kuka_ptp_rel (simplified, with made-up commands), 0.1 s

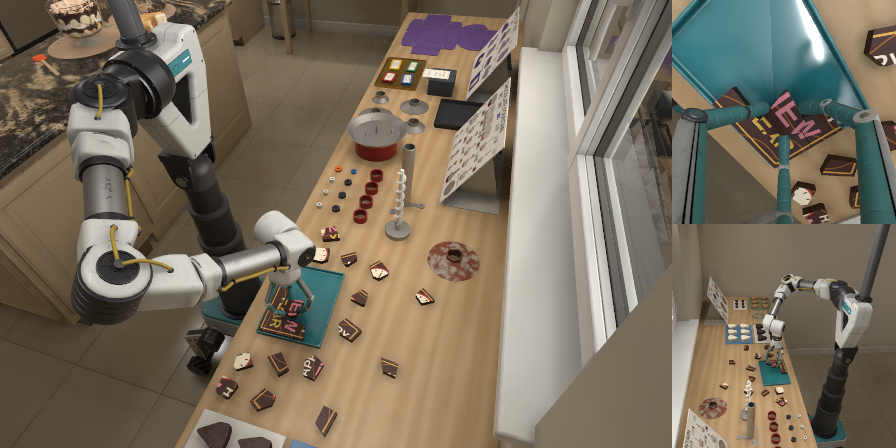R joints 73 58 -108 113 -113 66 -53, 355 -224 44, -1 -1 -100, 42 -91 1, 41, tips 0 -27 199, 22 13 199, -24 14 199. Torso joints 470. Base. Camera 704 -763 1002, -25 65 -72, 95 31 -5

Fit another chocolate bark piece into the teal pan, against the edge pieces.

PTP_REL {A1 -0.14, A2 -1.61, A3 -0.21, A4 -0.97, A5 -0.08, A6 1.45, A7 0.82}
GRIP(26.3)
